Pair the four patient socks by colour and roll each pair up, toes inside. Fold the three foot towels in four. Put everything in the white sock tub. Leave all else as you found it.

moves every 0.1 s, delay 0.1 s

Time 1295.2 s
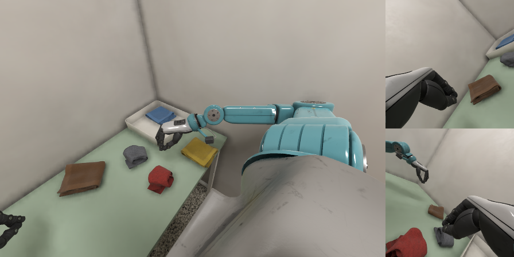C544 R475602335454587483411454506000t515541624i522550626m504549625e588564331 L393601275475585546541552425000t514458624i522449626m504450625e419597166 E448544

R519518525508512492500e502541466
R523519528506516490500e500538465
R527520529505519489500e497534466
R529519527503520489500e495529467
R530519524502519490500e494525470
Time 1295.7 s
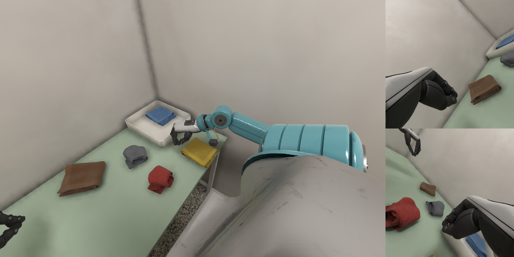C544 R488612349467594503409467526000t515541624i522550626m504549625e589586313 L393601275475585546541552425000t514458624i522449626m504450625e419597166 E448544

R530517520500518490500e493520474
R528515515499516491500e494516478
R523512511499514493500e495512482
R517509507500510495500e496509487
R510505504500506497500e497505493
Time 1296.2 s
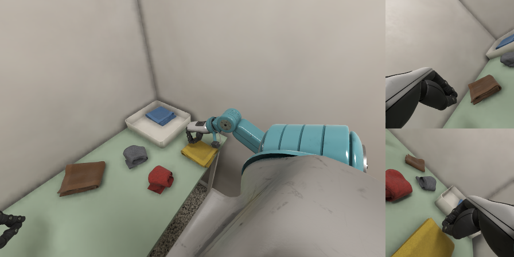C544 R503620358483598509417481552000t515541624i522550626m504549625e586596300 L393601275475585546541552425000t514458624i522449626m504450625e419597166 E448544

R504502502
R501501501500501499500
R500500500
hold
Li499503498
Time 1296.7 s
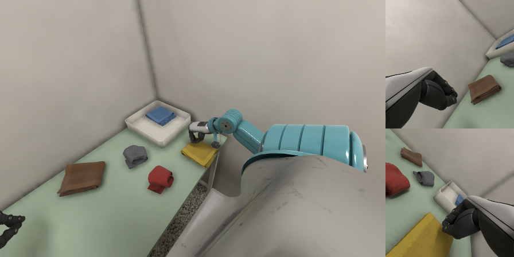C544 R505621359486599510418483555000t515541624i522550626m504549625e585597298 L393601275475585546541552425000t514458624i522449626m504450625e419597166 E448544

R500501499
R501504499 Li500502499
R503509498499500499500
R505514498498500498500
R506517498498500498500
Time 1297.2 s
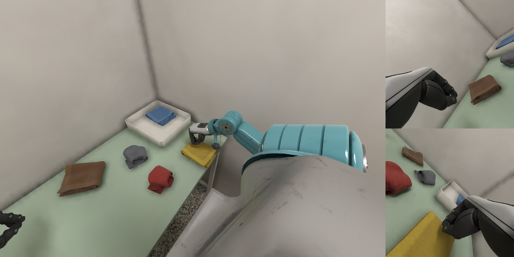C544 R506624358487599509418484555000t515541624i522550626m504549625e585597297 L393601275475585546541552425000t514459624i522449625m504450625e419597166 E448544

R506518497498500497500
R505516497
R504512498499500498500 Li499503499
R503508498
hold
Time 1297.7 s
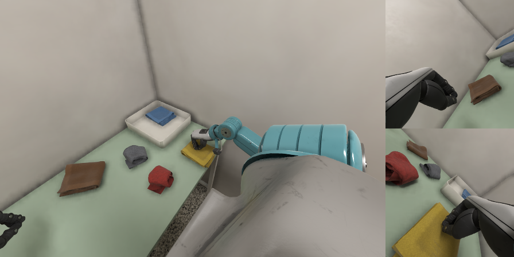C544 R508631357491599506418489556000t515541624i522550626m504549625e586597295 L393601275475585546541552425000t514459624i522450625m504450625e419597166 E448544

R500501500
Li500502499
hold
hold
R500500500
R500501500
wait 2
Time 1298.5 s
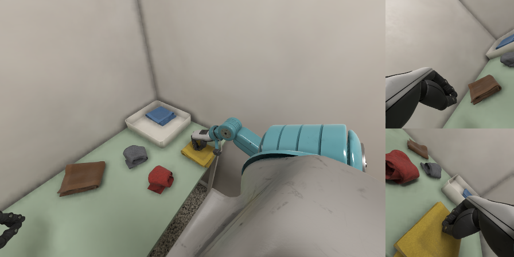C544 R508632357491599506418489556000t515541624i522550626m504549625e586597294 L393601275475585546541552425000t514459624i522449625m504450625e419597166 E448544

hold
Li499503499
R500501500
hold
Rt501506499i499494498m500499499
Rt502518493i498486494m500495497
Rt504528487i497479490m500491495
Rt505530485i497478489m501491495
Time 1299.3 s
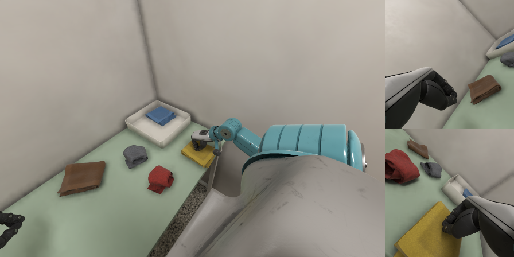C544 R508633357491599506418489556000t514542624i521549625m504549624e586598294 L393601275475585546541552425000t514459624i521449625m504450625e419597166 E448544

Li500502499
Ri497479489
Rm499491495
R501501499t504524489i497484492m498493496 Lt501498499i500502500
R503501498t504529485i497479489m497491495
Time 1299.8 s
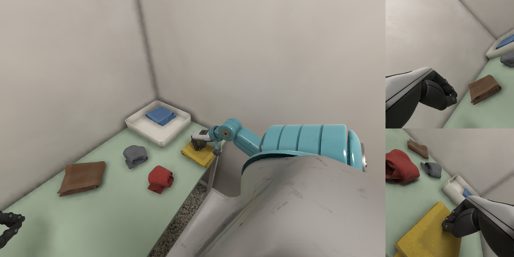C544 R508633357491599506418489556000t515543623i521548625m508548624e586598294 L393601275475585546541552425000t514459624i521449625m504450625e419597166 E448544

R505500497 Li500503499
R506500497i496478488m501490494
R506501496m503491495
R507502495
R507501495
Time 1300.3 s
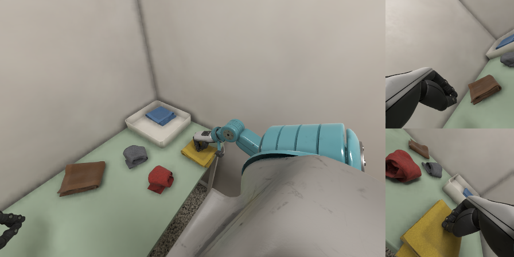C544 R511633355491599506418489556000t512547622i521546624m502548624e588597292 L393601275475585546541552425000t514459623i522450625m504450625e419597166 E448544

R507501495
R507501496
R506501496
R504501497 Lt501497500i499503499
R502501499
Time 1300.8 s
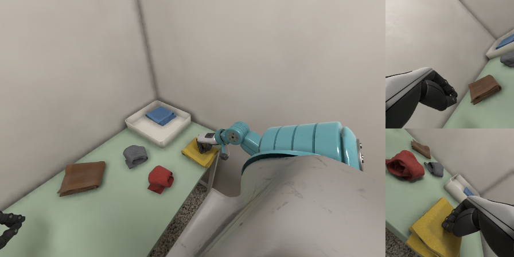C544 R514634353491599506418489556000t512547622i521546624m502548624e591595288 L393601275475585546541552425000t514459623i522450625m504450625e419597166 E448544

R501501500
hold
Lt501498499i500502499
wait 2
R500502500
R500503500
R500503500
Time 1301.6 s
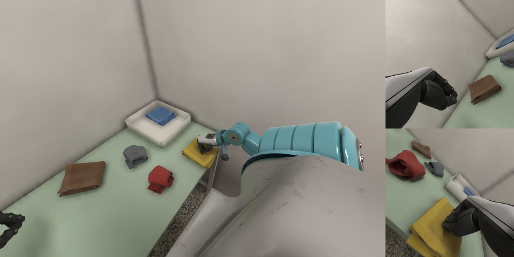C544 R515634353491599506418489556000t512547622i521546624m502548624e591595288 L393601275475585546541552425000t514459624i522449625m504450625e419597166 E448544

hold
hold
Lt501497499i499503499
R501501499
R503501498
R504500497 Lt501498499
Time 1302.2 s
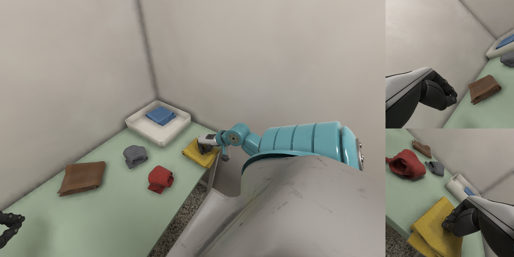C544 R515635352491599506418489556000t512547622i521546624m502548624e591595287 L393601275475585546541552425000t514458624i521449625m504450625e419597166 E448544

R505500497
R506501496 Li500502499
R507501495
R507501495
R507501496
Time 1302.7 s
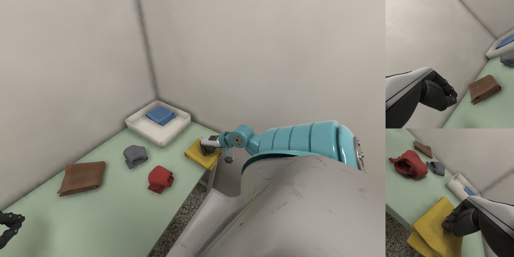C544 R518635350491599506418489556000t512547622i521546624m502548624e593593284 L393601275475585546541552425000t514459623i521449625m504450625e419597166 E448544

R505502497
R503501498
R502501499
hold
hold
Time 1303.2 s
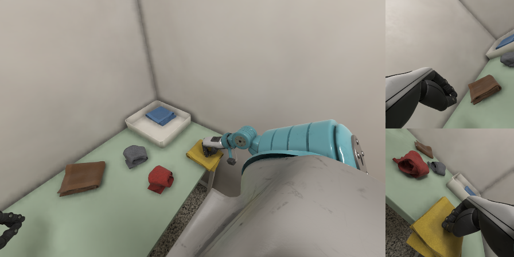C544 R520635349491599506418489556000t512547622i521546624m502548624e594592282 L393601275475585546541552425000t514459623i521449625m504450625e419597166 E448544

R501495499501500502500
R502489498502500504500t505515493i498491495m502497498
R503484497504499507500t503487502i501515503m501518503
R504481496506499509500t504466504i502534503m499536502
R506486495508500511500t503460503i501540501m499535501
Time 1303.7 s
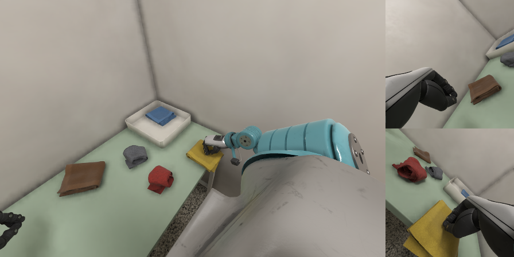C544 R521630348484598510418481554000t512543623i520554626m503558626e596590279 L393601275475585546541552425000t514459623i521449625m504450625e419597166 E448544

R507492494508500513500t501469500i500527499m502519499
R508496494508500513500i499513498m502510498
R509497494508500513500
R510499493508500512500e503490477
R511500493508501512500e491503471
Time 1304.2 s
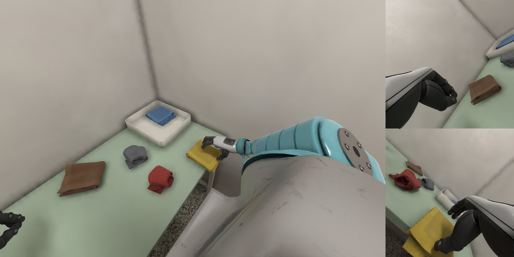C544 R524626346462589524425455549069t515505624i521589626m504588625e601583267 L393601275475585546541552425000t514459623i521449625m504450625e419597166 E448544

R511500494509501513500e477516465
R510499494509500513500 Lt501497500i499503499
R509499493509499513500
R509501493508499513500
R509502493508500513500e476514486 Lt501498499i500503499
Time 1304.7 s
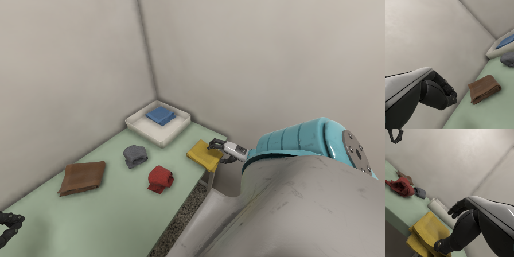C544 R529625342443574537439432541070t515504624i521590626m504589625e589590251 L393601275475585546541552425000t514458624i521449625m504450625e419597166 E448544

R509503493508500512500e484509492
R509505493509500512500e489508497
R510508493509500512500e491508501
R510510493508500513500e493508505
R510512493508500513500e493509508
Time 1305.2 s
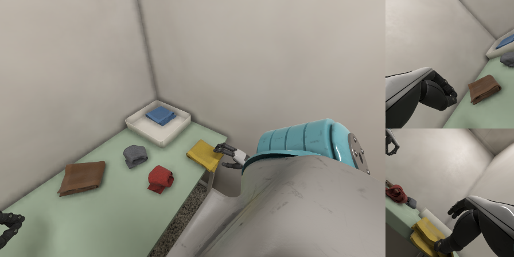C544 R533627339429552547457415529070t515504624i521590626m504589625e580595247 L393601275475585546541552425000t514459623i521450625m504450625e419597166 E448544

R510514494508500512500e487514511
R508515495508500512500
R505515496508500512500
R503516497508500512500
R501520499508499513500
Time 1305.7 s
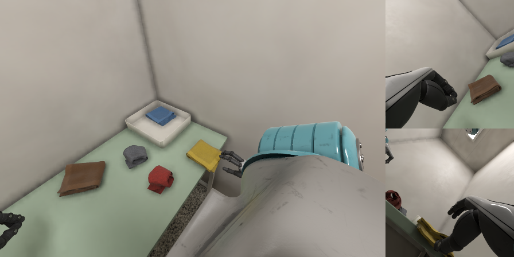C544 R537633336420527554478404515070t515504624i521590626m504589625e573603253 L393601275475585546541552425000t514459623i521450625m504450625e419597166 E448544

R499522502509499514500
R495518504507500510500
R490510507503500505500
R483504511501500502500
R477501514
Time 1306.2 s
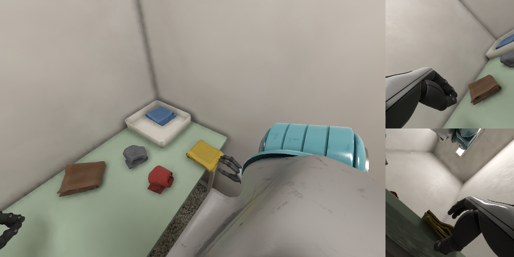C544 R535640338417506556495400503070t515504624i521590626m504589625e565610269 L393601275475585546541552425000t514459623i521450625m504450625e419597166 E448544

R478500514
R484499511
R491499506
hold
hold
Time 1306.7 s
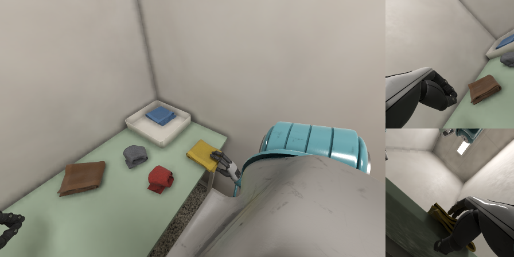C544 R526640344417505556496400503070t515504624i521590626m504589625e561612272 L393601275475585546541552425000t514459623i521450625m504450625e419597166 E448544

hold
R501499499
R501498499
R502496499e505498496
R502494499
R502492499
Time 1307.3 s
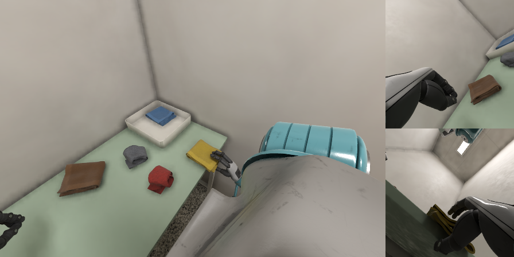C544 R527639343417506556495400503070t515504624i521590626m504589625e561612271 L393601275475585546541552425000t514459623i521450625m504450625e419597166 E448544

R502492499
R502492499
R501492499 Li500502499
R501492499
R501493500
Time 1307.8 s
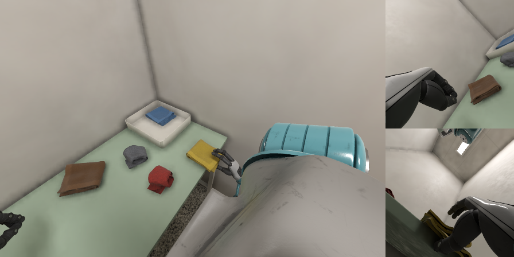C544 R528635343417506556495400503070t515504624i521590626m504589625e563611267 L393601275475585546541552425000t514459623i522450625m504450625e419597166 E448544

R500494500 Li500502500
R500496500
hold
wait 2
Rt500506500i500496500m500495500
R500501500
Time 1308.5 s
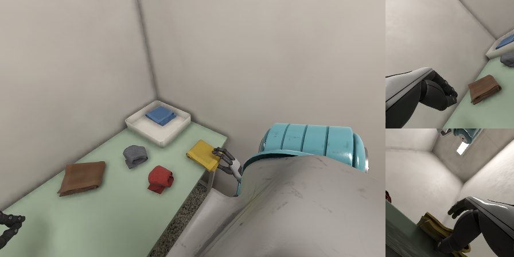C544 R528633343417506556495400503070t515504624i521590626m504589625e563611265 L393601275475585546541552425000t514459623i522450626m504450625e419597166 E448544

R499502500t500505500i500496500m500495500
R499502501t500505500i500496500m500495500 Lt501497500i499503499
R500502501i500496500m500495500
R500502500t500504500i500496500m500495500
Rt500504500i500495500m500495500
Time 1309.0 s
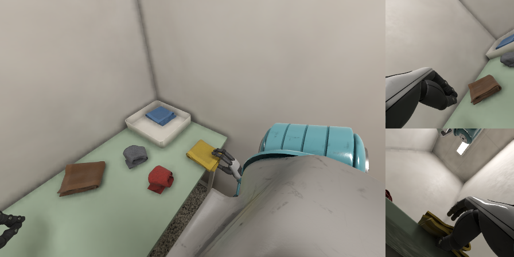C544 R528633343417506556495400503055t515512624i521583626m504581625e563611266 L393601275475585546541552425000t514459624i521450626m504450625e419597166 E448544

R499501500t500504500i500495500m500495500 Lt501498499i499502499
R499502500t500504500i500495500m500495500
Rt500504500i500495500m500495500 Li500502499
R499501501t500504500i500494500m500495500 Lt501497499
R499501501499500500500t500504500i500494500m500495500
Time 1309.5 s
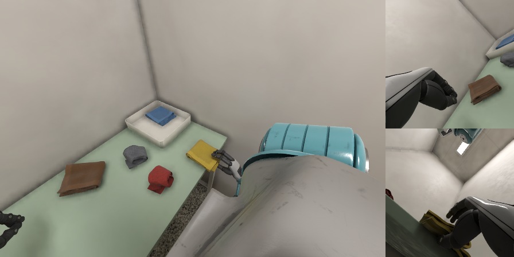C544 R528634343417506556495400503044t515516624i521576626m504573625e563611267 L393601275475585546541552425000t514459624i521449626m504450625e419597166 E448544

R499502501t500505500i500494500m500495500
Rt500505500i500494500m500495500
R499501501t500505500i500494500m500495500
R499501501t500506500i500494500m500495500
R498502501t500506500i500494500m500495500
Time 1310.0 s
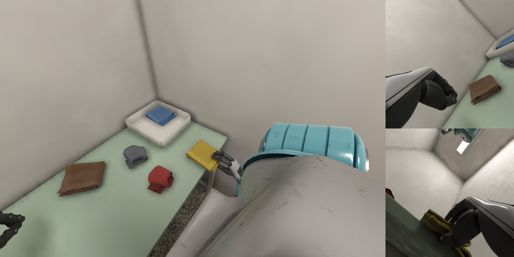C544 R528635343417507556495400504031t515519625i521566626m504565625e563611267 L393601275475585546541552425000t514459624i522449625m504450625e419597166 E448544

Rt500507500i500494500m500495500
R498501501t500507500i500494500m500495500
R498501501t500508499i500494499m500495500
R498501502t500509499i500493499m500495500
R498501502t500509499i500494500m500495500
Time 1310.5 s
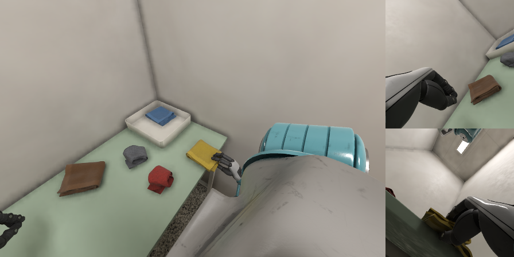C544 R528636343417507555495400504018t515524625i521557626m504558625e563611267 L393601275475585546541552425000t514459624i522449625m504450625e419597166 E448544

R497501502i500495500m500495500
R497501502t500508500i500494499m500494500
R497501502t500509499i500494498m500494499
R497501502500500500500t500505499i500497499m500498499
Rt501518495i499488496m501493497
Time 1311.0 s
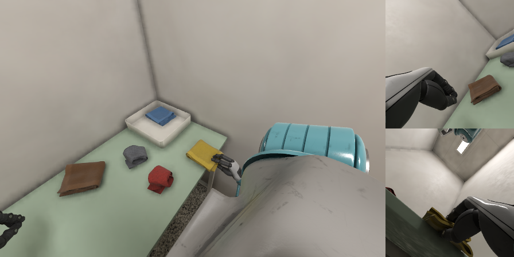C543 R528637343417507555495400504008t515529626i521552626m504552627e562611268 L393601275475585546541552425000t514459624i522449625m504450625e419597166 E448544

Rt503529489i498480491m501489494
Rt504538484i497475488m501486493
Rt504537484
hold
Rt504537484i498477488
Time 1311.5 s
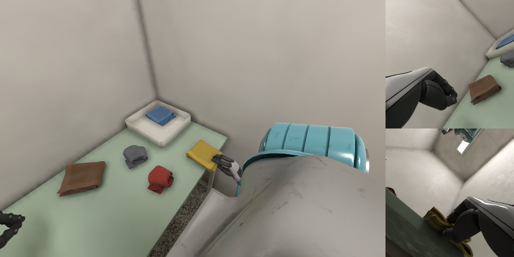C544 R528637343417507555494400505005t515530625i521550625m504551626e562611268 L393601275475585546541552425000t514459624i522449625m504450625e419597166 E448544

hold
R497500502m500487493
Rt504537484
hold
Re493502501
Re488504501
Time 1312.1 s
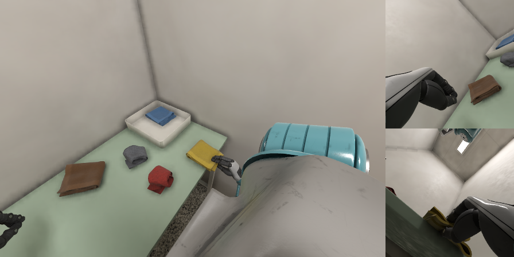C544 R528637343417507555494400505005t516530625i521550626m509550626e562611268 L393601275475585546541552425000t514459624i522449625m504450625e419597166 E448544

R497498501500500499500
R499493500499500498500
R499488500498500496500
R500485500496500493500
R500484501494500490500
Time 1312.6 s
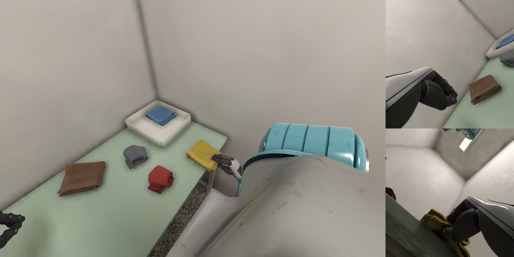C544 R528634343418513555489401507005t516530625i521550626m509550626e561611264 L393601275475585546541552425000t514459624i522449625m504450625e419597166 E448544

R497485503493501489500
R494486506493501489500
R493487508493500488500
R493488510492500488500
R492488510492500488500
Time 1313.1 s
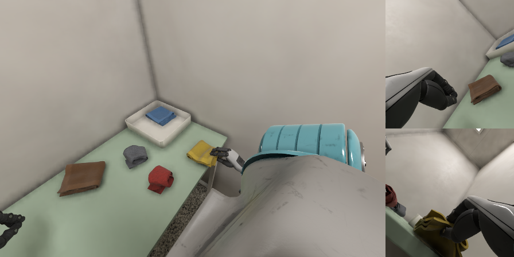C544 R525627346423537552469407520004t516530625i521549625m508550626e566606255 L393601275475585546541552425000t514459624i522449625m504450625e419597166 E448544

R491487511492500488500
R491486512492500488500 Li499503499
R491486513492500488500
R491485514492500487500 Li500503499
R491485515492500487500
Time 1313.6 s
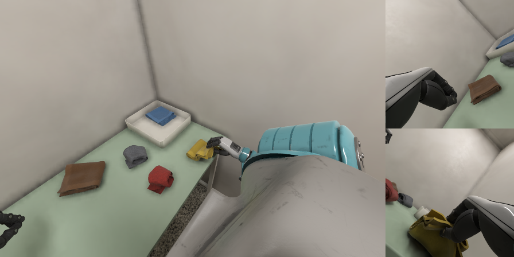C544 R521621352434561544450420534004t516530625i521549625m508550626e578601256 L393601275475585546541552425000t514459624i521449626m504450625e419597166 E448544

R490485515492501488500
R489485515493501489500 Li500502499
R489486513493501490500
R488486511494500491500e537449559
R485486508495499493500e519464549
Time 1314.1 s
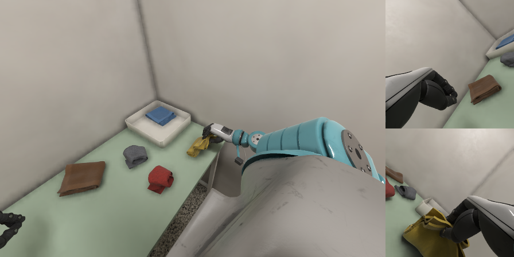C544 R516615359449579535435438544004t515530625i521549625m508549626e601584276 L393601275475585546541552425000t514459624i522449625m504450625e419597166 E448544

R484485508495499494500e502491530 Li499503499
R486485509495501493500e489513517
R484482512494501491500e483521520
R481480513493501489500
R478478513493501489500
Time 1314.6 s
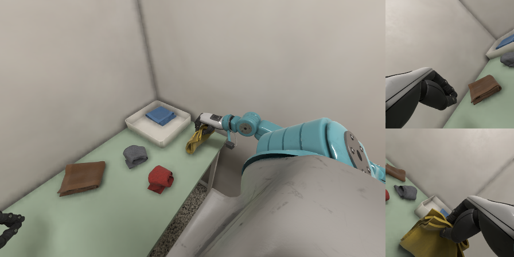C544 R508607363461588526427453549004t515529625i521549625m508549625e602580293 L393601275475585546541552425000t514459624i521449625m504450625e419597166 E448544

R477478512493500490500
R476478512494500491500
R476480513495500492500 Li500502499
R475483512496500494500
R475486512
